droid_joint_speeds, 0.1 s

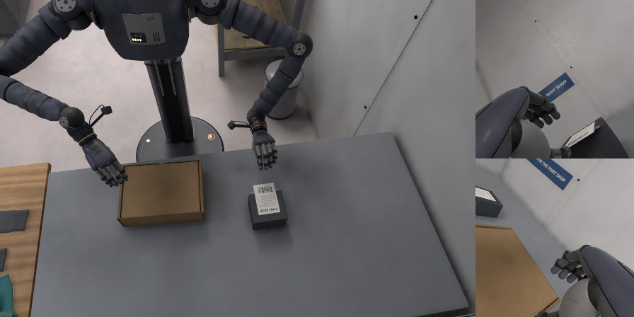R joints 62 55 -79 117 35 -36 45, 544 -111 181, 27 23 -93, 76 54 36, 57, tips 14 11 124, 21 82 125, 4 83 125, -13 83 121, -27 86 109. L joints 59 66 -122 102 -68 -81 147, 516 371 111, 89 4 -46, -46 -1 -89, 41, tips 15 -19 125, 21 -75 125, 4 -75 126, -13 -76 122, -28 -78 109. Torso joints 797. Base. Camera 1089 205 1196, -49 7 -87, 9 100 3

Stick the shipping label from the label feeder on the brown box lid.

[0.00, 0.00, 0.00, 0.00, 0.00, 0.00, 0.00, 0.41, 0.000, 0.000, 0.000, 0.000, 0.000, 0.000, 0.000, 0.000, 0.000, 0.000, 0.000, 0.000, 0.000, 0.000, 0.000, -0.16, -0.18, 0.03, -0.31, -0.05, -0.19, 0.21, 0.57, 0.000, 0.000, 0.000, 0.000, 0.000, 0.000, 0.000, 0.000, 0.000, 0.000, 0.000, 0.000, 0.000, 0.000, 0.000, 0.001, 0.000, 0.000, 0.00]
